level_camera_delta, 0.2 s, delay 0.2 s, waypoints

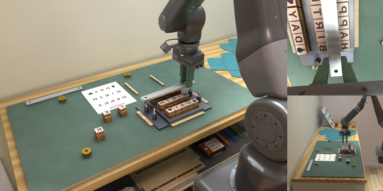R 135 445 806, 0 100 0, -51 0 86, 23. Base. Camera 528, -2 52 85, 100 3 0

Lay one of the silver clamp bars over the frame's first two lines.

R500508500500500500477 B500500500
